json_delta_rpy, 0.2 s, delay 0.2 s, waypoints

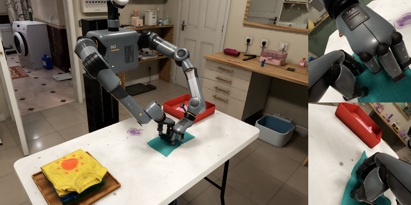R 501 -13 17, 6 1 -100, 5 100 1, 38, tips 17 19 124, 26 74 125, 6 73 124, -13 40 67. L 583 -16 18, -4 -1 -100, 5 100 -2, 38, tips 17 -20 124, 26 -74 125, 6 -74 125, -13 -40 66. Base. Camera 1189 -869 735, -61 67 -43, 73 69 4

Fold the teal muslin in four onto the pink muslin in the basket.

{"right": {"position": {"x": 0.3, "y": -0.4, "z": -2.5}, "rotation": {"roll": -0.1, "pitch": 0.1, "yaw": 0.0}, "grip": 0.04, "thumb": {"thumb_x": 1.8, "thumb_y": 23.6, "thumb_z": -5.1}, "index": {"index_x": -1.2, "index_y": -12.7, "index_z": -2.0}, "middle": {"middle_x": 0.0, "middle_y": -10.5, "middle_z": -3.1}, "ring": {"ring_x": 0.0, "ring_y": 0.0, "ring_z": -3.0}}, "left": {"position": {"x": 0.1, "y": 0.9, "z": -3.7}, "grip": 0.07, "thumb": {"thumb_x": 2.1, "thumb_y": -22.6, "thumb_z": -5.6}, "index": {"index_x": -1.1, "index_y": 10.3, "index_z": -2.2}, "middle": {"middle_x": 0.0, "middle_y": 10.4, "middle_z": -3.5}, "ring": {"ring_x": 0.0, "ring_y": 0.0, "ring_z": -2.5}}}
